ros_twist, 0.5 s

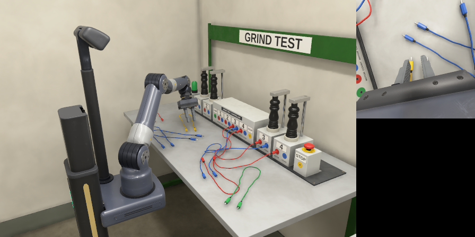R 497 288 928, -2 -43 -90, -100 5 0, 28. Base. Camera -241 -1162 1581, 38 85 -37, 90 -43 -5

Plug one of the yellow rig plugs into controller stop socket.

twist: {linear: {x: -0.035, y: 0.049, z: -0.045}, angular: {x: -0.02, y: 0.00, z: -0.48}}
gripper: {position: 0.028}
cmd_vel: {linear: {x: 0.000, y: 0.000}, angular: {z: 0.000}}
